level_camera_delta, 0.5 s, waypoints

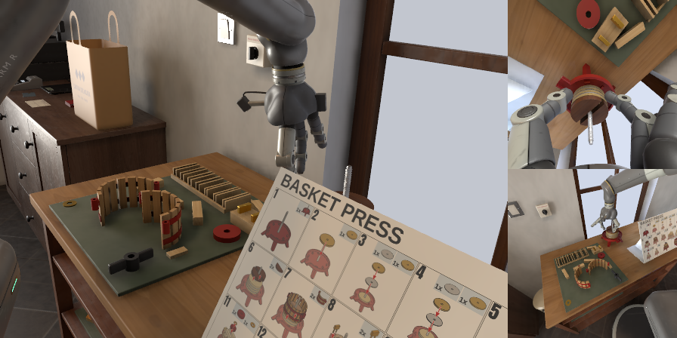R 93 334 824, 13 99 2, 31 -6 95, 57, tips 0 -48 176, 30 125 156, 0 33 178, -30 123 159. Base. Camera 1316, 1 38 93, 100 -3 0

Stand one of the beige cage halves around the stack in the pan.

R438506519508561504471t500517500i500500500m500490500r500503498 B500500500
